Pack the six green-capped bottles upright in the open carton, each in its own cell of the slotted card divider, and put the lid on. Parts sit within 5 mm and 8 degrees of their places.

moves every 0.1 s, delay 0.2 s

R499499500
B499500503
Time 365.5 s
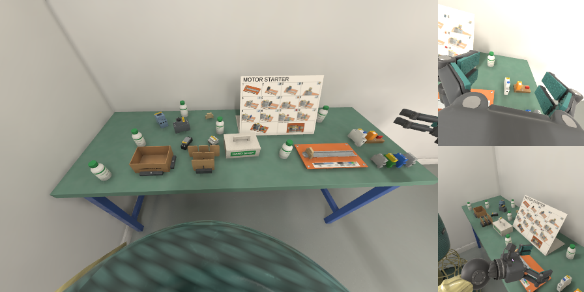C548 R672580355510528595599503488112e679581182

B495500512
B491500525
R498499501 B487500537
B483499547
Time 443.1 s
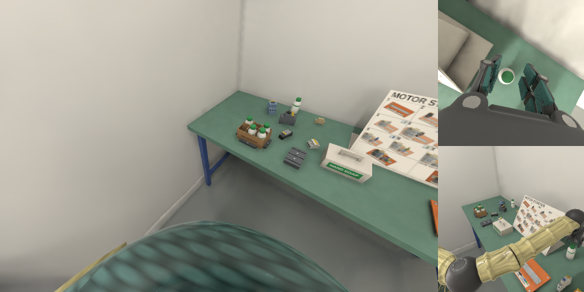C547 R771611314518589542593500462046e673566203

hold
hold
hold
R495503501
R493503501
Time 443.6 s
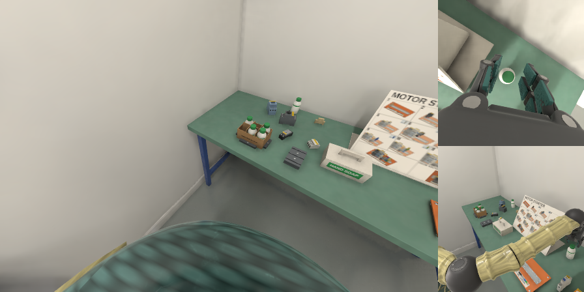C547 R771611314517589542592500462046e673566204

R493503500
hold
hold
hold
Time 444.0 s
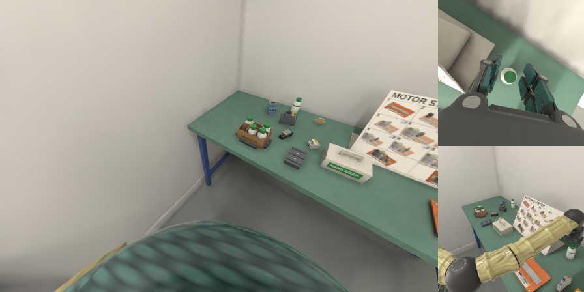C547 R770611314517589542592500462046e673566203

R499509500
R500516499
R499517499
R497512500
R496506500
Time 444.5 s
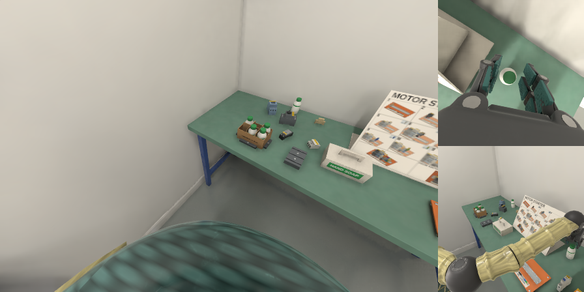C547 R771614314517589541592500462046e674566203

hold
R496501500
R496501500499500500476
hold
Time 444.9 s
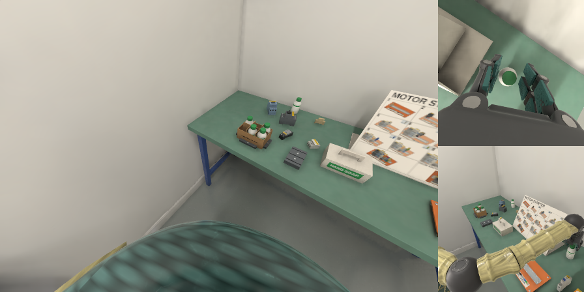C547 R771617314517589542592500462046e674567203

R495501500500499501500
hold
R496499500
R496491500499500501494
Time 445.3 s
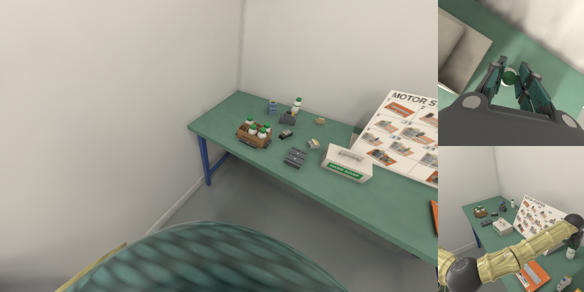C547 R771617314518589541592499462027e673567203

R496480500
R495466500500500500500
R494454500
R491449499
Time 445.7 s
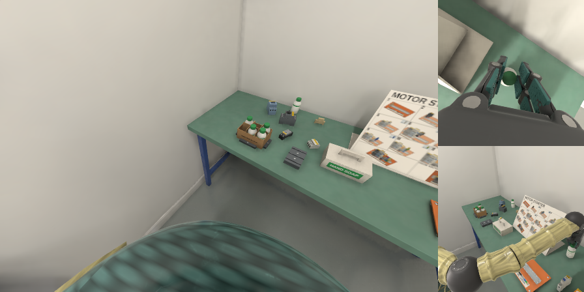C547 R771613314517590541592500462027e673566204

R485450497
R474458491499500501500
R463467485499501501500
R456482480
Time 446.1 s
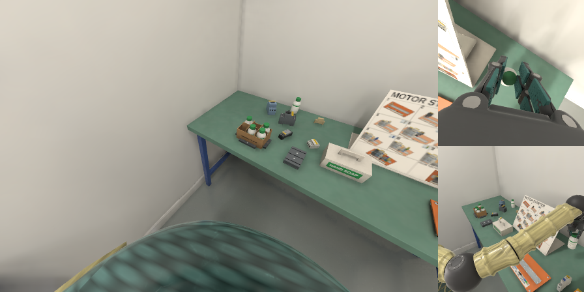C547 R768592313518589542592500462027e672561204

R452494478
R451501478499500502500
R451504478
R450504479499500502500
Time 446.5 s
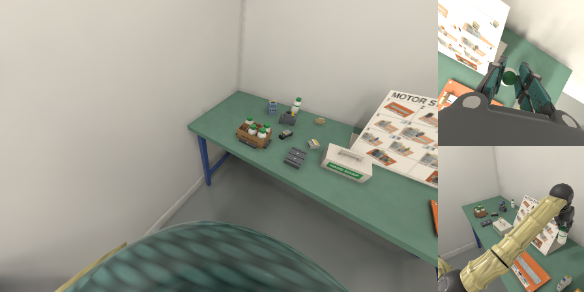C547 R752581304519589541592499460027e671571190

R450503480500501501500e491537474
R449502483e490533476
R447502486e491531482
R446501492499500502500
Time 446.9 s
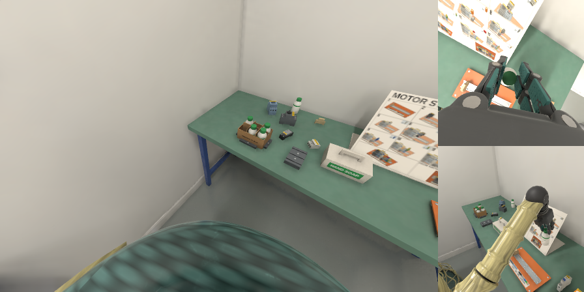C547 R731581294520589541591499458027e669587179

R446502497499501502500
R447502503
R447502508
R448501514500501501500
